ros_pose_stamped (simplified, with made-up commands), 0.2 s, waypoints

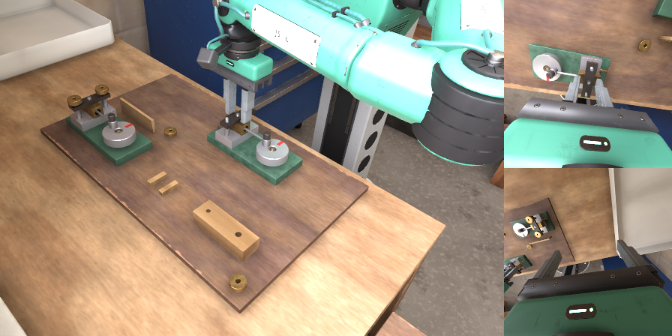R 573 -368 284, 0 0 -100, 0 -100 0, 110. L 418 63 89, 0 0 -100, 7 -100 0, 30. Camera 849 528 518, -53 -52 -67, -73 68 5
right_pose: {position: {x: 0.5733, y: -0.3677, z: 0.2844}, orientation: {x: -1.000, y: 0.000, z: 0.001, w: 0.000}}
right_gripper: {position: 0.1100}
left_pose: {position: {x: 0.4184, y: 0.0630, z: 0.0892}, orientation: {x: -0.999, y: -0.036, z: -0.001, w: 0.000}}
left_gripper: {position: 0.0301}

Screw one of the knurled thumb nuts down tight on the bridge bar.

right_pose: {position: {x: 0.5733, y: -0.3678, z: 0.2844}, orientation: {x: -1.000, y: 0.000, z: 0.001, w: 0.000}}
left_pose: {position: {x: 0.4318, y: 0.0785, z: 0.1079}, orientation: {x: -0.999, y: -0.049, z: 0.000, w: 0.001}}
